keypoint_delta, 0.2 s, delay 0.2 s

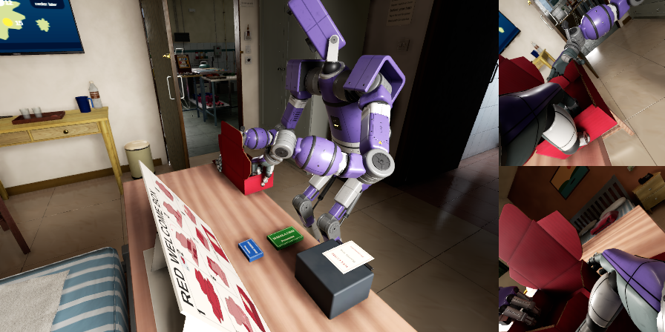R -67 447 985, 45 22 -86, -89 0 -46, 96, tips 16 -26 116, 21 120 116, 5 120 117, -13 120 113. L 35 458 826, -13 99 1, 51 8 -85, 8, tips 14 -36 123, 23 -59 124, 4 -59 123, -11 -43 56. Base. Camera 1254, -1 43 90, 100 2 0

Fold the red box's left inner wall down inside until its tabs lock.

R499503499501500500501500500t500500500i500499501r500500500 L499499506506499493500500500t501501500i500498500m501498500 B500500500
